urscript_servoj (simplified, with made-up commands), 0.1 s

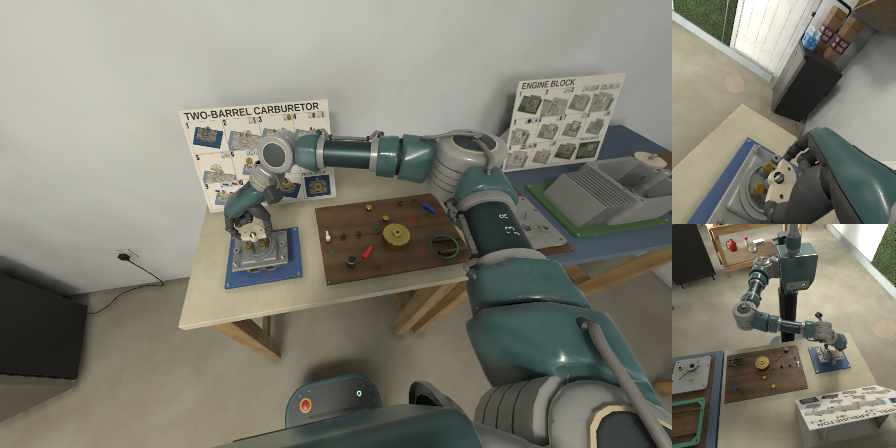R joints 87 21 -92 92 108 -54 -24, 474 129 113, -13 1 -99, 1 100 1, 35, tips 15 12 124, 15 79 125, 7 45 63, -10 42 56, -22 42 51. Torso joints 689. Base. Head -10 52. Camera 128 -15 556, 60 -11 -79, -17 -98 0
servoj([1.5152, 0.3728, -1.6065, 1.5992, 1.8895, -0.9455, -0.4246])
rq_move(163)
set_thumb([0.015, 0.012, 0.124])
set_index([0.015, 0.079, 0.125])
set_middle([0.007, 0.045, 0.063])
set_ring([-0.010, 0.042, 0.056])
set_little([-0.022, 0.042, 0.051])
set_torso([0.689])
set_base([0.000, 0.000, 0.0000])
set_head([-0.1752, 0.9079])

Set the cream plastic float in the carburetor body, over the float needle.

servoj([1.5112, 0.3717, -1.6077, 1.5971, 1.8866, -0.9431, -0.4264])
rq_move(203)
set_thumb([0.015, 0.025, 0.123])
set_index([0.016, 0.068, 0.124])
set_ring([-0.011, 0.042, 0.056])
set_little([-0.021, 0.042, 0.050])
